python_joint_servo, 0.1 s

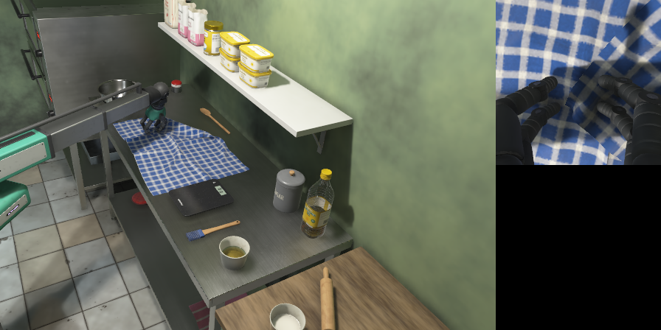R joints -72 218 221 19 -86 12, 271 913 25, -28 17 -94, 51 86 0, 48, tips 18 -32 146, 18 32 146, -18 32 146, -18 -32 146. Torso joints 828. Camera 1059 -688 1039, -15 81 -56, 97 24 9
arm.servo_j([-1.249, 0.218, 0.221, 0.327, -1.503, 0.207])
arm.gripper.move(0.048)
arm.move_thumb(0.018, -0.032, 0.146)
arm.move_index(0.018, 0.032, 0.146)
arm.move_middle(-0.018, 0.032, 0.146)
arm.move_ring(-0.018, -0.032, 0.146)
torso.move(0.828)

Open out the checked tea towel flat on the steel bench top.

torso.move(0.827)
